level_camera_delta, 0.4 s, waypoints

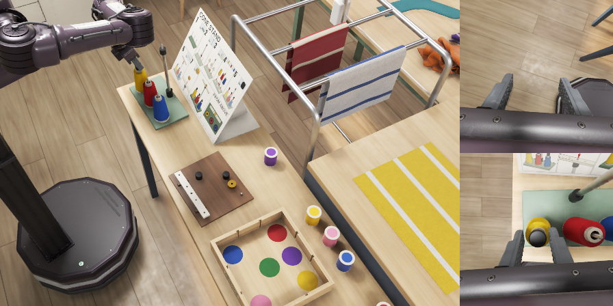R -347 1179 1275, 28 94 19, 56 0 -83, 34. L -863 1195 1479, 31 91 28, 67 0 -74, 64. Base. Camera 1327, 0 81 59, 100 0 0

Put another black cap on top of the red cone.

R501489500 L500500500 B500500500
